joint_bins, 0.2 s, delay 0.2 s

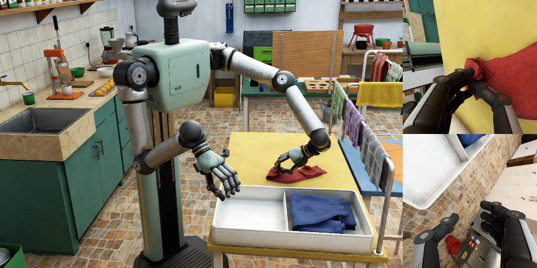R joints 7 5 -6 125 40 -90 -32, 579 -264 222, 66 0 -75, 75 0 66, 40, tips 0 -30 145, 23 28 147, 0 28 147, -23 28 147. L joints 79 17 -146 46 -79 69 -56, 421 281 44, -71 -27 -65, 61 23 -76, 1, tips 0 10 145, 23 -1 145, 0 -9 149, -23 1 145. Torso joints 815. Base. Camera 1299 -1078 869, -66 65 -37, 71 70 -4

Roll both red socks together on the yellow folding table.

128 128 128 128 128 128 128 80 128 128 128 128 128 128 128 128 128 128 128 128 124 125 130 118 113 129 113 11 128 141 130 128 116 129 128 115 130 128 115 130 128 128 128 128
